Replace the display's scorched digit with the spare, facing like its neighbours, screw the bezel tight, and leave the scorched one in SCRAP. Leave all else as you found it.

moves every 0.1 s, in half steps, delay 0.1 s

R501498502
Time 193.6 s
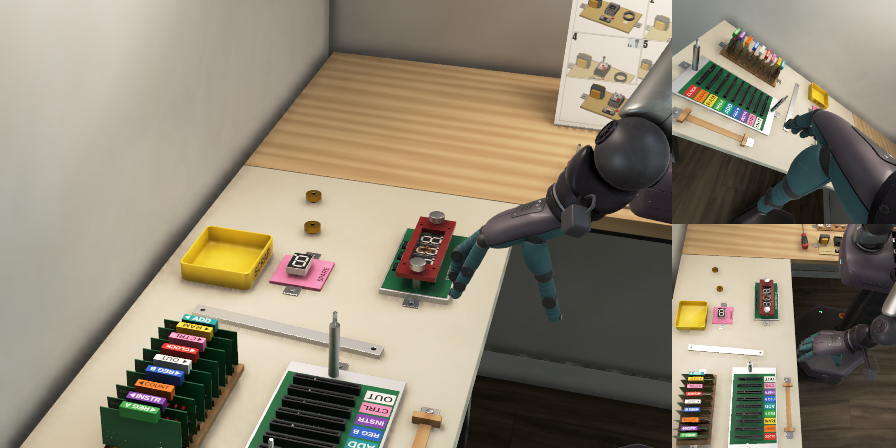C529 R553675524500600500410500543096t515488623i521606624m504606625r487607622l472604602e630573567

hold
Ri501500500r500489501l500498501
Ri502500500m501500500r500458494l502476507
Rm502500500r502436467l506446496
Rm502500500r503448447l507438468
Ri501500500r502476456l504462454
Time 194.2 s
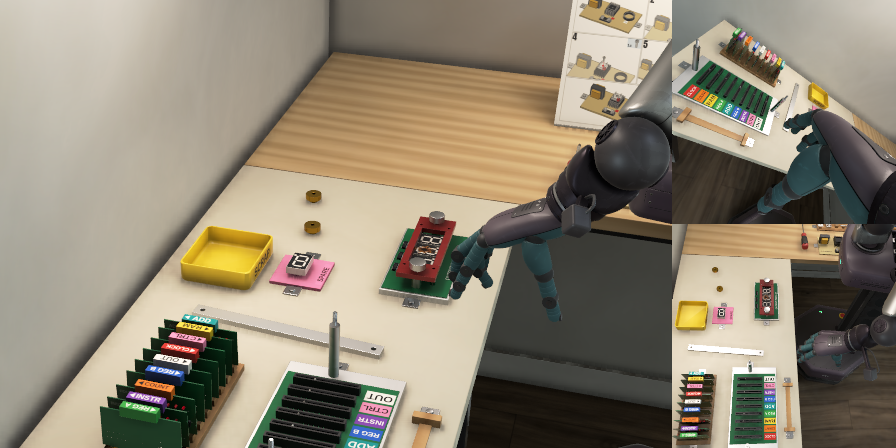C529 R553674524500600500410500543096t515488623i523605624m505606625r488564614l474578609e630573567

Rl502488462
Rl500500484
Rr500501495l501500494
Rr500500498l500500498e491500502
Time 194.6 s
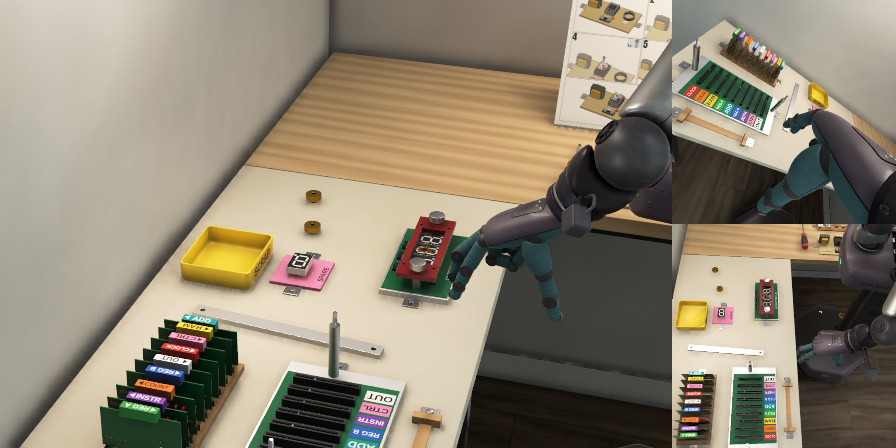C529 R553674524500600500410500543096t515488623i524605624m506606625r490540570l479539562e630573567

Rr500500498e481496508
Rr500500498e473494514
Rr500500498
R500500503
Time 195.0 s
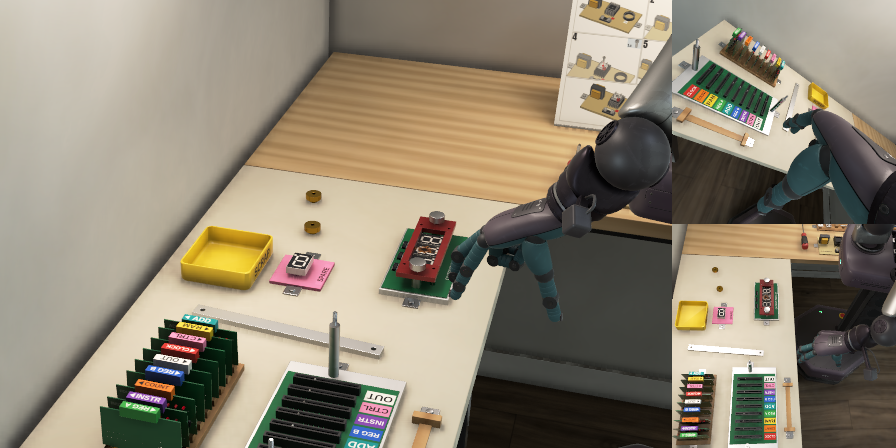C529 R553674524500600500410500543096t515488623i524605624m506606625r490540567l478539560e628572568

hold
hold
B498502500
B489508500
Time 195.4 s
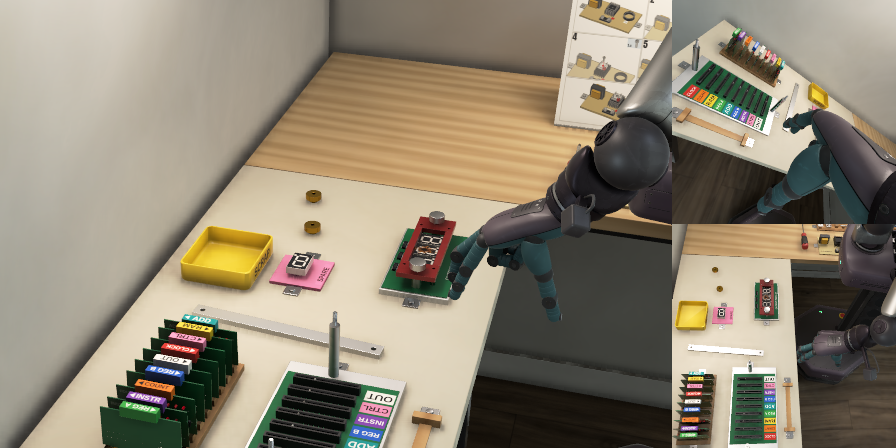C529 R553675524500600500410500544096t515488623i524605624m506606625r490540566l478539560e627572569

B476517500
B466526500
B462529500
B465526500
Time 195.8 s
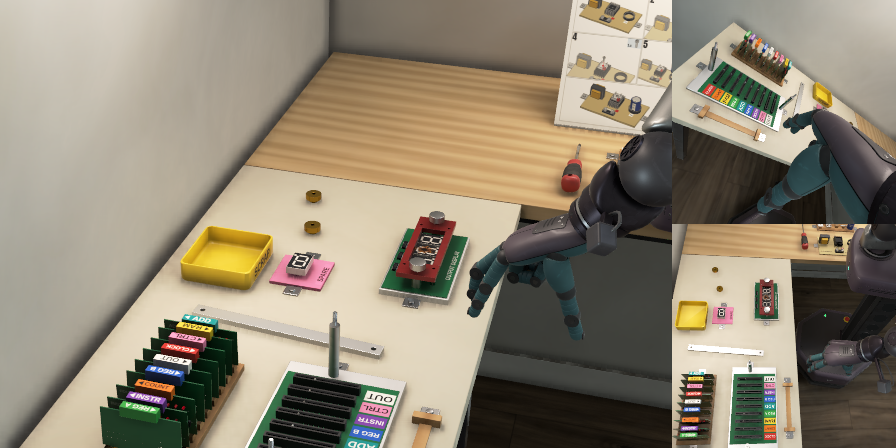C529 R559675512500600500410500543096t515488623i524605624m506606625r490540566l478539560e632572559

B475518500
B490508500
hold
hold
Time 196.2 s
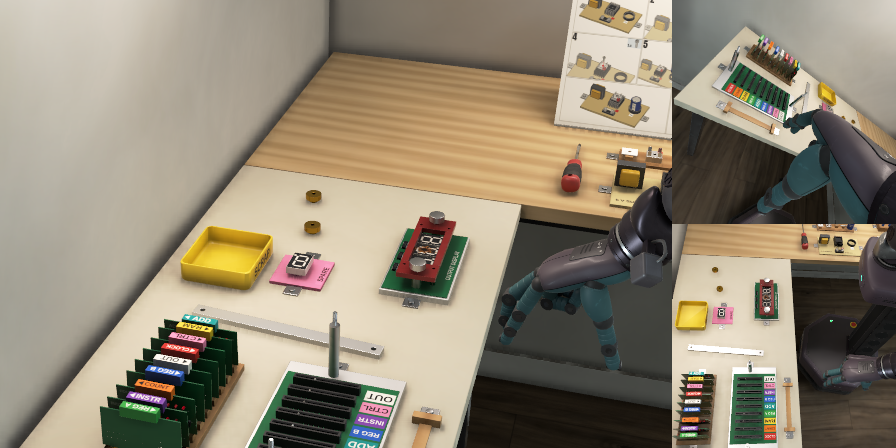C529 R564675502500600500410500543096t515488623i524605624m506606625r490540566l478539560e638571547

hold
hold
hold
hold
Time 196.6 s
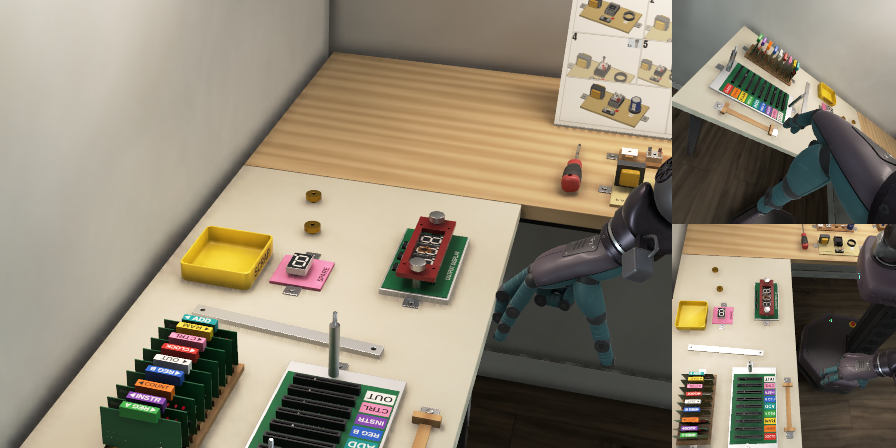C529 R563675503500600500410500543096t515488623i524605624m506606625r490540566l478539560e638572548

hold
hold
R493502511500504500500
R475508536500512500500
R447516574500524500500
